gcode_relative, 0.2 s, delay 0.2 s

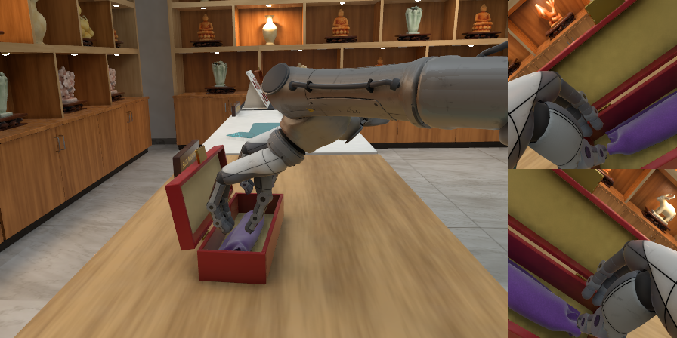R 740 -19 885, 13 -1 -99, 99 -3 13, 19, tips 16 33 134, 25 68 135, 7 68 135, -11 68 132. L 743 201 888, 13 -1 -99, -99 3 -13, 19, tips 16 -33 134, 25 -68 135, 6 -68 135, -11 -69 131. Base. Camera 619 889 1165, 13 -96 -25, -99 -13 -3

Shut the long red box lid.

T1 G91 G1 X0.2 Y7.0 Z29.6 A0.2 B1.5 C0.0 S18.9
T2 G91 G1 X-21.5 Y22.7 Z14.7 A0.1 B1.2 C0.0 S19.0
